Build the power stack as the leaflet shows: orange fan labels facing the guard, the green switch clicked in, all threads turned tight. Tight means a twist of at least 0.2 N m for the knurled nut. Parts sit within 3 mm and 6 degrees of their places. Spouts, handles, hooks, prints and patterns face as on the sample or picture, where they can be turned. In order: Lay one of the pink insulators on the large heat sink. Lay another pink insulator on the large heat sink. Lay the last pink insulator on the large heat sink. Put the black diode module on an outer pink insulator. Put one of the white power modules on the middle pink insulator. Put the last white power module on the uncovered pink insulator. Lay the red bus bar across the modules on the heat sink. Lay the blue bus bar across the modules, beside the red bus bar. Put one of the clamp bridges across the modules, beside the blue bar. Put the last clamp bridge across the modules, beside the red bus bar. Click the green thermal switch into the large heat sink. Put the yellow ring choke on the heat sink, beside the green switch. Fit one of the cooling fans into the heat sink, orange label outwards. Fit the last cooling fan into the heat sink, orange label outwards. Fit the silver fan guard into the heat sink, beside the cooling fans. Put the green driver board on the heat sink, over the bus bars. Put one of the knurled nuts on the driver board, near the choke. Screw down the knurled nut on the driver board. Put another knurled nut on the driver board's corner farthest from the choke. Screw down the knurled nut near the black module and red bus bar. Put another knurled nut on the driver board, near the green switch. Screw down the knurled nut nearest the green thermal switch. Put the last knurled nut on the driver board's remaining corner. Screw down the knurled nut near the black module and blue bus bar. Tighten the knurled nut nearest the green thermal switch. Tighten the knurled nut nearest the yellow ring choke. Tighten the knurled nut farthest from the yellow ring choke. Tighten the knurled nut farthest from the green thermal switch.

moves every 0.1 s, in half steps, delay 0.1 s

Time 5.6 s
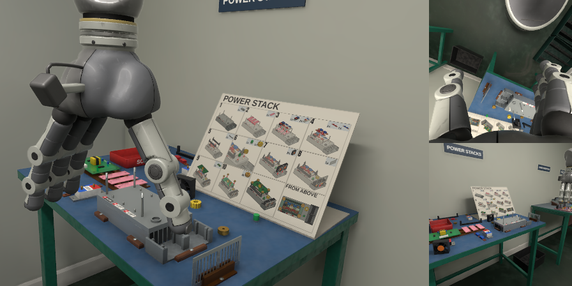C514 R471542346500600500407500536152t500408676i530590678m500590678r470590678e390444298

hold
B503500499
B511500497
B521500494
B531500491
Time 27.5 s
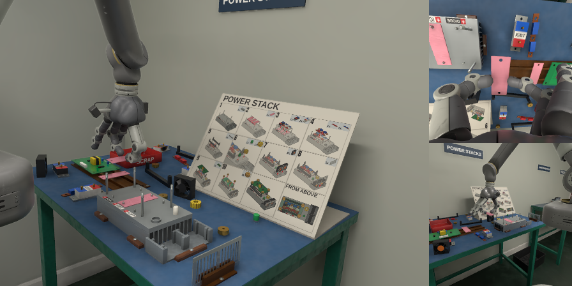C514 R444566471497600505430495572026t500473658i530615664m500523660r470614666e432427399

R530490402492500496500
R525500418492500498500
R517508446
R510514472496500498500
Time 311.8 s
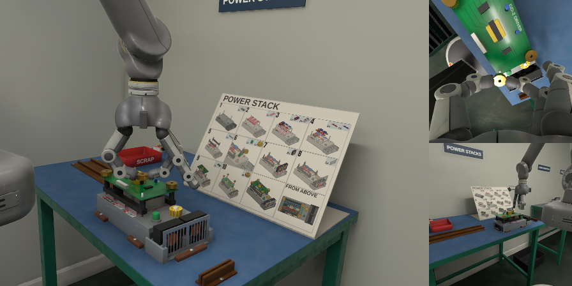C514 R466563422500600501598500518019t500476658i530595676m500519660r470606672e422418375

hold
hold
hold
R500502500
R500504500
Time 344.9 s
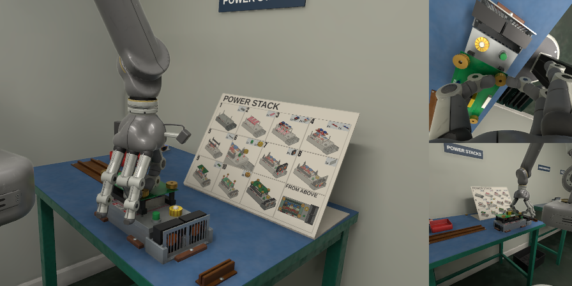C514 R465571422500600500450501414019t500478657i530598675m500520660r470597675e424420384

R500502498500472500500t500497500m500503500
R500502498500416500500t500497500m500503500r500501500
R500500500500400500500
R500500500500400500500t500498500
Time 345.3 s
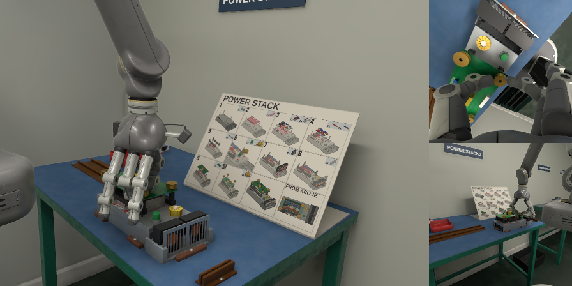C514 R465571422500600500493500400025t500474657i530599675m500523660r470599675e425420384

R500500500500402500500i500502499r500501500
R500500500500402500500i500513492m500501500r500513492
R500500500500400500500i500515491r500518488
R500500500500402500500i500515490m500501500r500518487e512502486
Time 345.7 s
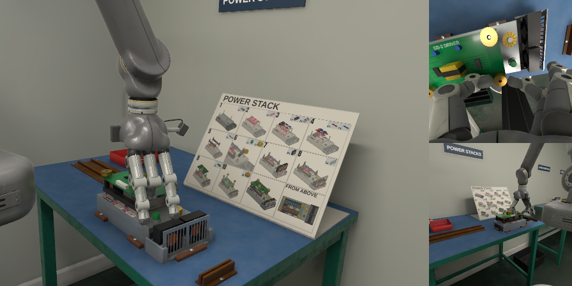C514 R465571422500600500565500424027t500473657i530609669m500524660r470609669e427420382

R500500500500402500500i500513491r500514490
R500498500500402500500t500504500i500512490m500496500r500510492
R500498500500400500500t500505501m500495500
R500500500500404500500m500495500
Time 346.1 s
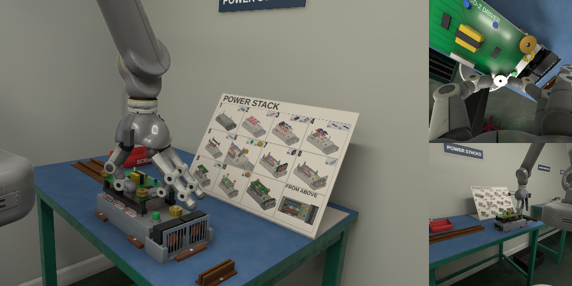C514 R465571422500600500600500491023t500475658i530621660m500522660r470624658e429420380

R500502500500442500500t500504500m500501500
R500500500500482500500t500500499i500502498m500496498r500499501
Rt500503498i500499501m500492496r500495504
Rt500505496i500494504m500488494r500493506
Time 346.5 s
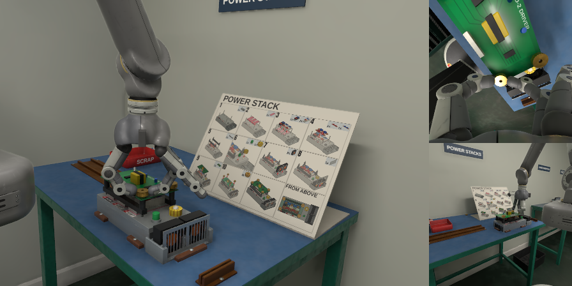C514 R465571422500600500598500518020t500477658i530621660m500521660r470623658e429421379

R500500500500508500500t500505497i500492506r500493506
R500500500500544500500t500506497i500492506m500489495r500492506
R500500500500584500500i500492505r500492506
R500498500500600500500i500492505r500492506
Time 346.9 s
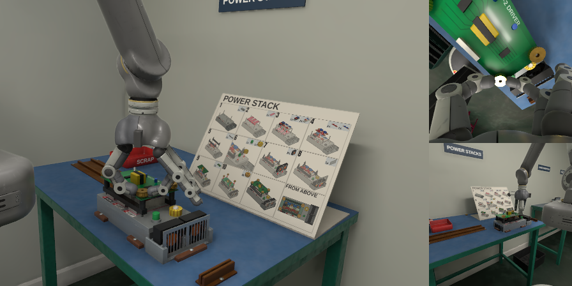C514 R465571422500600500599500484018t500478657i530612667m500519659r470614666e429421380

R500498500500600500500i500492505r500492505
R500500500500598500500i500492505r500492505
R500500500500598500500t500506497i500492505r500495503
R500500500500600500500i500494503r500494503
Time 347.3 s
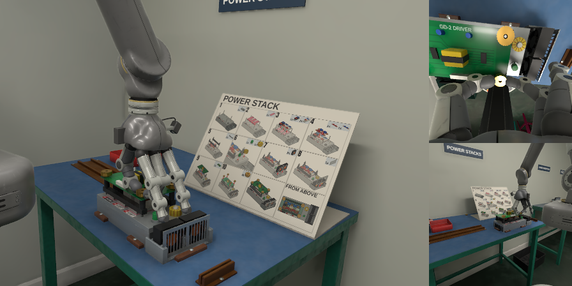C514 R465571422500600500559500419018t500478657i530602673m500519659r470605672e427420382

R500500500500598500500e496500502
R500498500500598500500
R500498500500598500500i500498501r500496502
R500500500500598500500t500503499i500499500m500495498r500499500
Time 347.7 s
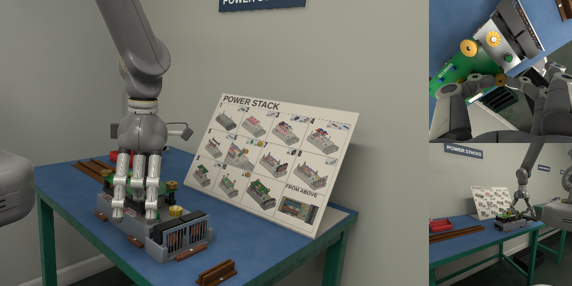C514 R465571422500600500486500401018t500478657i530598675m500519659r470600674e425420383

R500500500500600500500t500500499i500501500m500499500r500501499
R500498500498576500500t500498500i500501500m500501500
R500500500498534500500t500497500i500501500m500503500
Rt500497500m500503500r500501500
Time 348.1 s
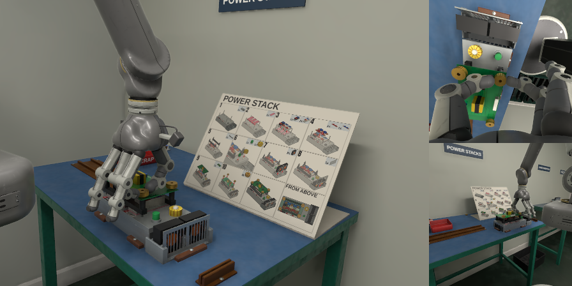C514 R465571422500600500437500423022t500476657i530599675m500521660r470601673e424420385

hold
Ri500505497m500502500r500505498
Ri500514492r500513492
Ri500515490r500515490
R500496500i500514491m500501500r500513490
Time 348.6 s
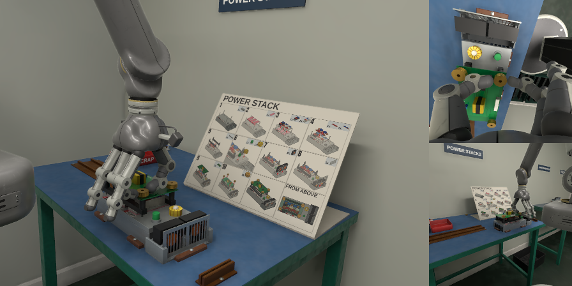C514 R465571422500600500437500422027t500474657i530608670m500524660r470609669e424420385

R500492500r500511491
R500484500i500508494r500508493
R500472500
R500472500i500505496r500503498
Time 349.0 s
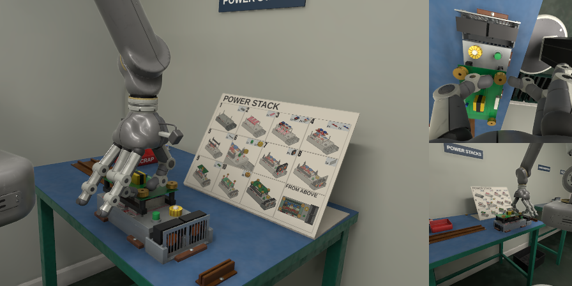C514 R465568422500600500437500422028t500473657i530617664m500525660r470622659e421419382

R500480498i500505496r500502499
R500490500i500505495
Ri500505496
Ri500505496
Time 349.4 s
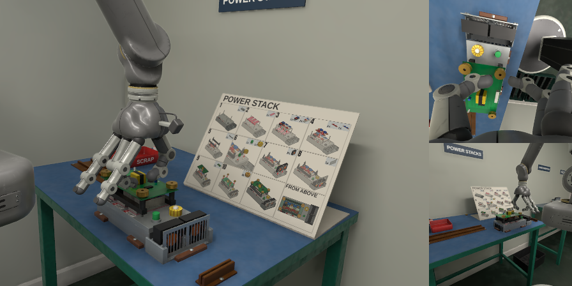C514 R465565422500600500437500422028t500473657i530621661m500525660r470625657e419419380

hold
Ri500501499
Ri500501499
B501500500
B502500500
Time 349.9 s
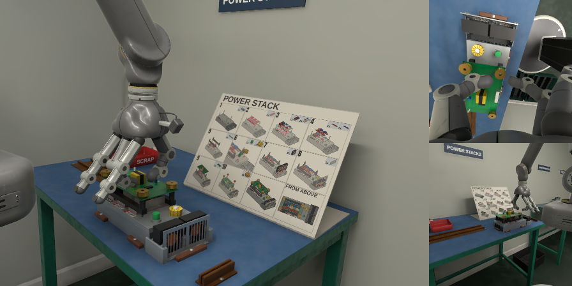C514 R465565422500600500437500422028t500473657i530623658m500525660r470625657e420419380

B503500500
B504500500
B505500500
B505500500
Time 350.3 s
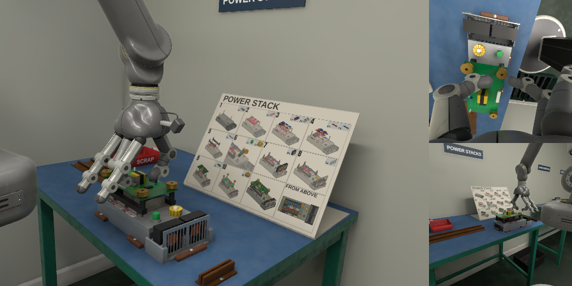C514 R466565424500600500437500422028t500473657i530623658m500525660r470625657e420419382

B506500500
B507500500
B508500500
B509500500
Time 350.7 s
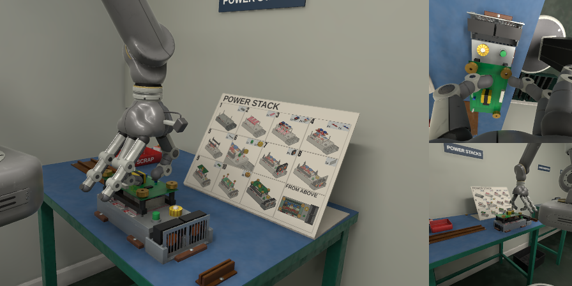C514 R468565426500600500437500422028t500473657i530623658m500525660r470625657e422419385

B509500501
B509500501
B510500500
B510500500
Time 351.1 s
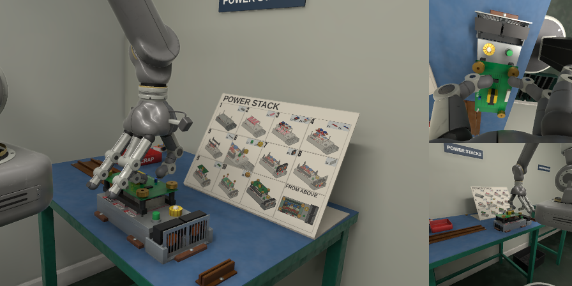C514 R470565430500600500437500422028t500473657i530623658m500525660r470625657e424419388

B510500500
B511500500
B511500500
B510500500
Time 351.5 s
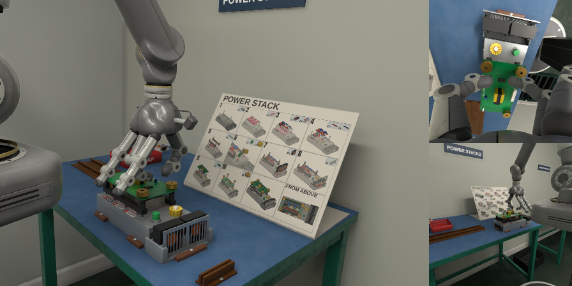C514 R472565434500600500437500422028t500473657i530623658m500525660r470625657e427419392

B510500500
B510500500
B510500500
B509500500
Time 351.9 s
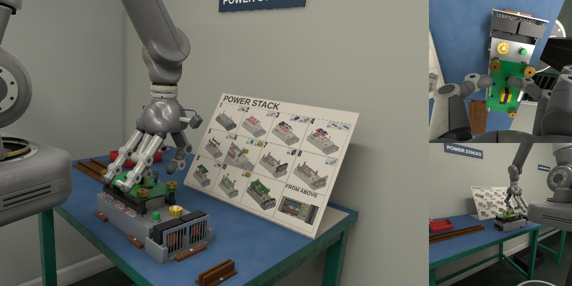C514 R474565438500600500437500422028t500473657i530623658m500525660r470625657e429419396

B508500500
B508500500
B507500500
B506500500
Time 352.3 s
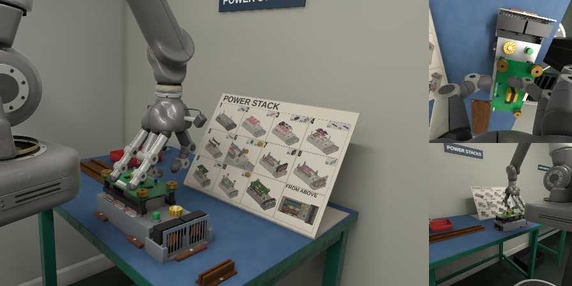C514 R476565441500600500437500422028t500473657i530623658m500525660r470625657e431419399

B506500500
B505500500
B504500500
B503500500
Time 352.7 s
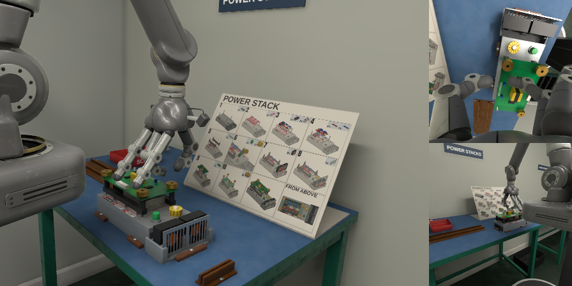C514 R478565443500600500437500422028t500473657i530623658m500525660r470625657e432419401

hold
B501500500
hold
hold
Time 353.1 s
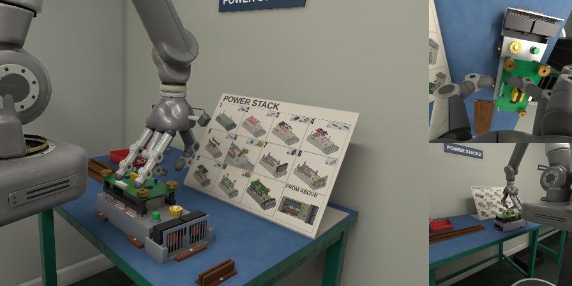C514 R478565443500600500437500422028t500473657i530623658m500525660r470625657e432419401

hold
hold
hold
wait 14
R498492502t500491501m500508500
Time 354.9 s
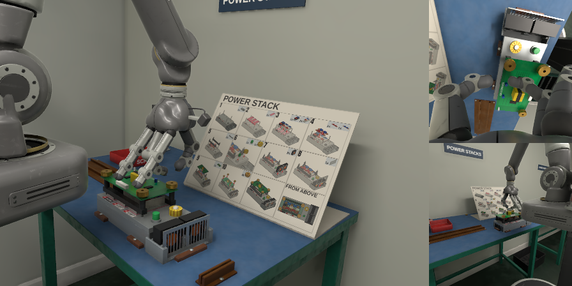C514 R478565444500600500437500422028t500473657i530623658m500525660r470625657e432419401

R496486504500496500500t500487506m500517510
R486490514500484500500t500481516m500523518
R474496528500472500500t500472517m500521514
R459500545500456500500t500469512m500526508
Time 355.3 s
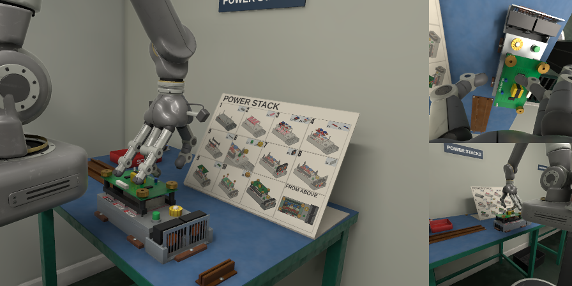C514 R475563447500600500447500415071t500454671i530623658m500548676r470625657e430418401

R449500559500442500500t500471505m500525502
R445500565500434502500
R447500567500432502500
R449500565502432502500m500502500
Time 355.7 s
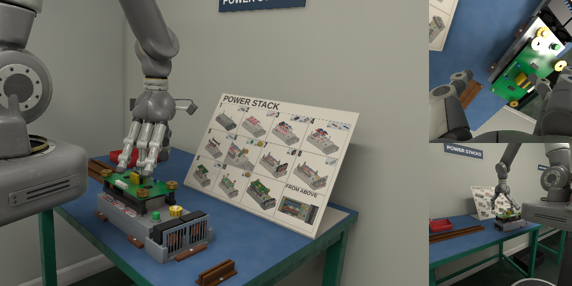C514 R463562460500600499494499400130t500425676i530623658m500579677r470625657e430419405

R451502569502432502500
R457500571504432500500m500485504
R463502567502434502500m500486504
R467500561502434502500m500496501
